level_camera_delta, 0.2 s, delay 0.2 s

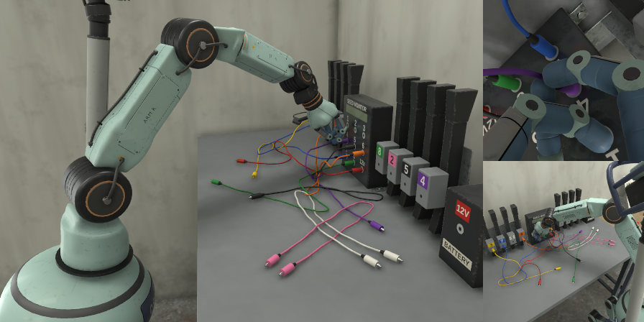R 284 348 1121, 56 81 17, 71 -58 40, 28, tips 0 28 102, 14 -15 130, 0 -18 129. Base. Camera 447, -2 33 94, 100 6 0

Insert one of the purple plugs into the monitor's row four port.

R506503499500501498485t500500500i479512494m515501491 B500500500
